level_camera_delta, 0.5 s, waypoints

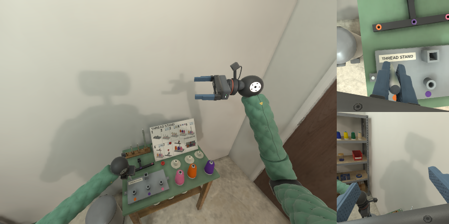R 127 174 474, -99 7 15, 12 -32 94, 110. L -259 753 408, -1 95 30, 100 0 3, 11. Camera 886, 0 54 84, 100 0 0

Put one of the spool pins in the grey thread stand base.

R500500500 L530514441499508500489
